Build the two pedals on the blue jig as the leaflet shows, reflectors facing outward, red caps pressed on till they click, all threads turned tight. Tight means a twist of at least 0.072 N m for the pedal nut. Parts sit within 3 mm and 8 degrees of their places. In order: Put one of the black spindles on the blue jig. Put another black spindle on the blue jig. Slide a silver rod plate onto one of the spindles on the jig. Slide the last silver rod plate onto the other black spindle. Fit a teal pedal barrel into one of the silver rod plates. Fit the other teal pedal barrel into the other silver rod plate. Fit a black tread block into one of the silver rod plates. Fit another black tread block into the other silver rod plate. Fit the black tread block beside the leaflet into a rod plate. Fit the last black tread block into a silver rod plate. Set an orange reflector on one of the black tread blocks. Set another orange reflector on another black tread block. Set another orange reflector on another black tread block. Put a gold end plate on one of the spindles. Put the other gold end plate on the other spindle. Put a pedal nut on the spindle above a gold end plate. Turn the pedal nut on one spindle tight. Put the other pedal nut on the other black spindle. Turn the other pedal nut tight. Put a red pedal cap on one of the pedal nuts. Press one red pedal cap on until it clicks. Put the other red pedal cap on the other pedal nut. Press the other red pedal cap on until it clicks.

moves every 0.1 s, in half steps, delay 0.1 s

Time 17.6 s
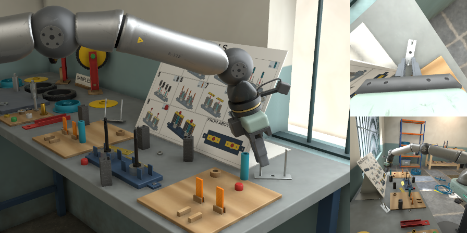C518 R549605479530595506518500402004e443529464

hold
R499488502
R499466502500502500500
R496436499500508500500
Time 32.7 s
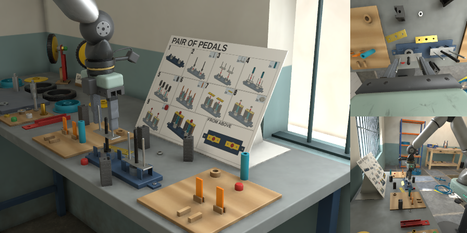C518 R457593501504600504568500426058e404467468

R501528498
R500516500
R497508501
R496502499
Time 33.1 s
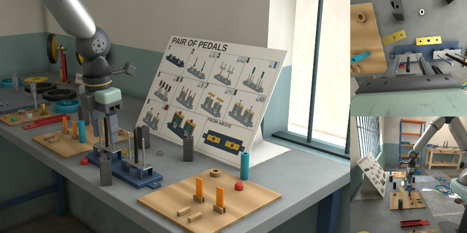C518 R457598501506600506567500426058e406469468

R498500499497500503500
R502502501493500508500
R502504501493500508500
R502502501494500506500
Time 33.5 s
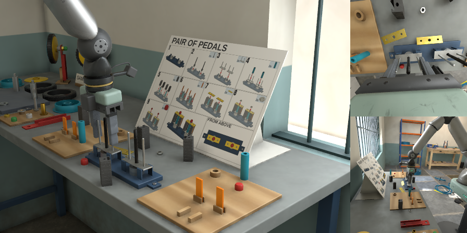C518 R457599501502600503568501426058e407470470

R502500501494500504500
hold
R500500500
hold
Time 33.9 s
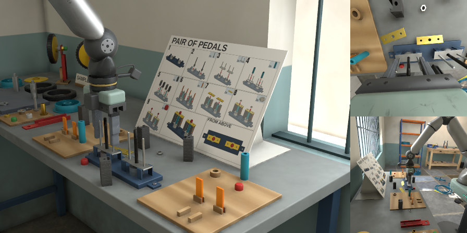C518 R458599501500600500567500426058e408471471

hold
R500500500500500500511
hold
hold
hold
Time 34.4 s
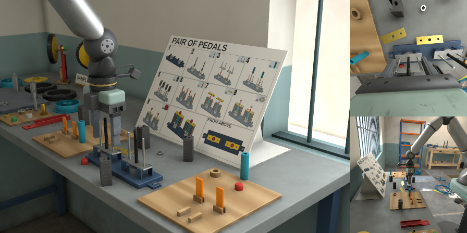C518 R458599501500600500567500426069e408471471

R500496500
R500478500
R500456500
R500434500
R499420502
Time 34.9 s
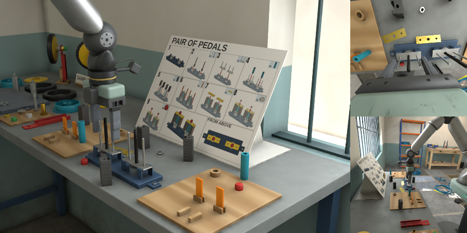C518 R458592501500600500567500426069e403467469

R490430512500490500500
R481454527500478500500
R465484552499462502500
R446508575500446500500
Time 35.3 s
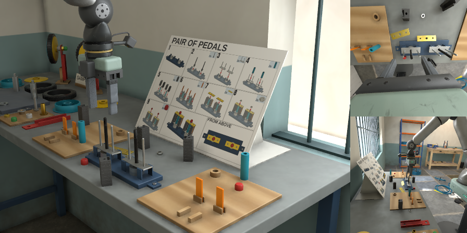C518 R455579505500600500576500435069e396462468

R439530585500436500500
R440542584500434500500e521518528
R450544572500444500500e524520529
R459540556502460501500
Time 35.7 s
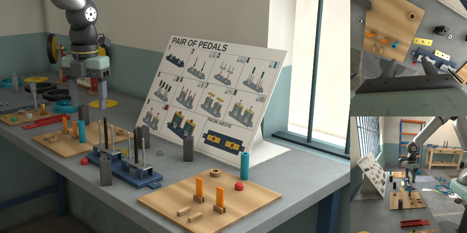C518 R441586524500600499597500477069e399465475

R471532539502474501500
R484524522500484500500
R494512511
hold
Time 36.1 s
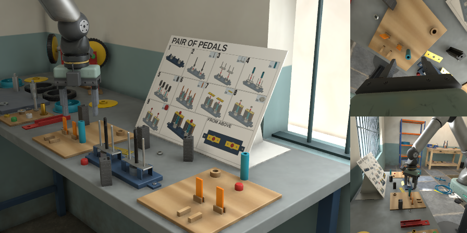C518 R436592531500600499600500496069e401468479

hold
hold
R501514498500500500467
R501528498
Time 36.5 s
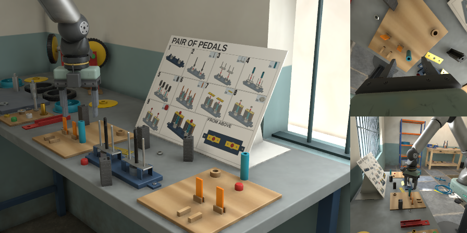C518 R436594531500600500600500495050e402469480

R500536500
R498540499
R501532498
R500520500
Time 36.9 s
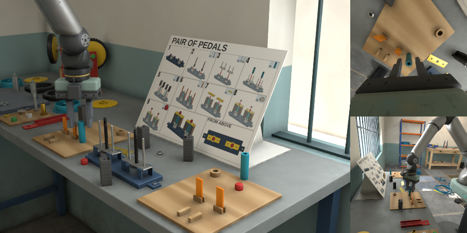C518 R436602531500600499600500495036e406473483

R500510500
hold
R500500500
hold
R500500500502500501464
